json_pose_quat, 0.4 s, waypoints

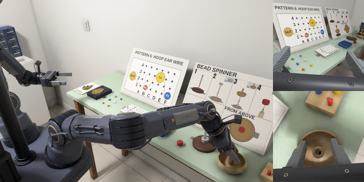R 321 -778 60, 15 -56 -82, -96 -26 0, 48. L 379 110 202, 50 -86 -7, -87 -50 2, 110. Camera -409 -814 696, 75 46 -46, 49 -87 -7
{"right": {"position": [0.321, -0.778, 0.060], "rotation": [0.184, 0.758, -0.578, 0.241], "gripper": 0.048}, "left": {"position": [0.379, 0.110, 0.202], "rotation": [0.347, 0.638, -0.359, 0.586], "gripper": 0.110}}

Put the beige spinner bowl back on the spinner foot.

{"right": {"position": [0.322, -0.778, 0.060], "rotation": [0.184, 0.758, -0.578, 0.240], "gripper": 0.004}, "left": {"position": [0.379, 0.109, 0.202], "rotation": [0.347, 0.638, -0.359, 0.587]}}
